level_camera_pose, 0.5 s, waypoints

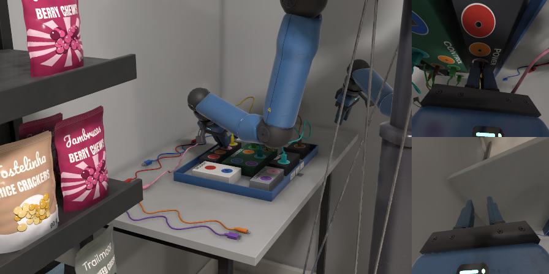R 508 587 1909, -11 92 38, -66 22 -72, 32. L 57 605 1699, 36 81 46, -78 -1 62, 10. Base. Camera 1468, 0 33 95, 100 1 0
R627647727489592538434522428032 L514651675536581546422499562010 B500500500

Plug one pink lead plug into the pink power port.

R627647728489592538434522428032 L514652675535582545421500562000
